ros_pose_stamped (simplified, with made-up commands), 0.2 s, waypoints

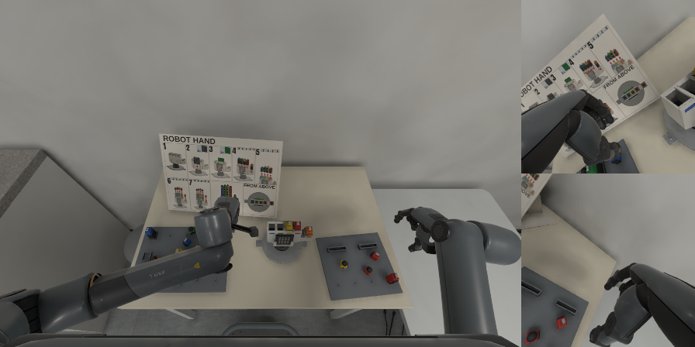R 390 -420 173, -1 1 -100, 100 -1 -1, 46, tips 17 4 124, 27 89 125, 6 44 74, -13 40 66. L 443 86 143, 0 0 -100, -100 1 0, 33, tips 17 -22 124, 26 -72 125, 6 -71 125, -13 -40 66. Base. Head 0 53. Camera 125 0 801, 61 0 -79, 0 -100 0
right_pose: {position: {x: 0.3905, y: -0.4205, z: 0.1727}, orientation: {x: -0.710, y: -0.704, z: 0.000, w: 0.008}}
right_gripper: {position: 0.0459}
right_thumb: {thumb_x: 0.0168, thumb_y: 0.0039, thumb_z: 0.1237}
right_index: {index_x: 0.0274, index_y: 0.0887, index_z: 0.1254}
right_middle: {middle_x: 0.0056, middle_y: 0.0439, middle_z: 0.0745}
right_ring: {ring_x: -0.0131, ring_y: 0.0399, ring_z: 0.0663}
left_pose: {position: {x: 0.4426, y: 0.0859, z: 0.1427}, orientation: {x: -0.703, y: 0.711, z: 0.001, w: 0.001}}
left_gripper: {position: 0.0334}
left_thumb: {thumb_x: 0.0167, thumb_y: -0.0217, thumb_z: 0.1236}
left_index: {index_x: 0.0258, index_y: -0.0718, index_z: 0.1249}
left_middle: {middle_x: 0.0056, middle_y: -0.0713, middle_z: 0.1246}
left_ring: {ring_x: -0.0131, ring_y: -0.0404, ring_z: 0.0664}
base: {forward: 0.0000, left: 0.0000, turn_left: 0.000}
head: {pan: 0.001, tilt: 0.918}

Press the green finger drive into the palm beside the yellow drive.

right_pose: {position: {x: 0.3905, y: -0.4203, z: 0.1724}, orientation: {x: -0.710, y: -0.704, z: 0.000, w: 0.008}}
right_gripper: {position: 0.0463}
right_thumb: {thumb_x: 0.0168, thumb_y: 0.0032, thumb_z: 0.1237}
right_index: {index_x: 0.0275, index_y: 0.0888, index_z: 0.1254}
right_middle: {middle_x: 0.0056, middle_y: 0.0439, middle_z: 0.0746}
right_ring: {ring_x: -0.0133, ring_y: 0.0399, ring_z: 0.0664}
left_pose: {position: {x: 0.4486, y: 0.1457, z: 0.1265}, orientation: {x: -0.706, y: 0.709, z: 0.001, w: 0.001}}
left_gripper: {position: 0.0335}
left_thumb: {thumb_x: 0.0169, thumb_y: -0.0209, thumb_z: 0.1236}
left_index: {index_x: 0.0260, index_y: -0.0718, index_z: 0.1249}
left_middle: {middle_x: 0.0056, middle_y: -0.0710, middle_z: 0.1245}
left_ring: {ring_x: -0.0133, ring_y: -0.0404, ring_z: 0.0665}
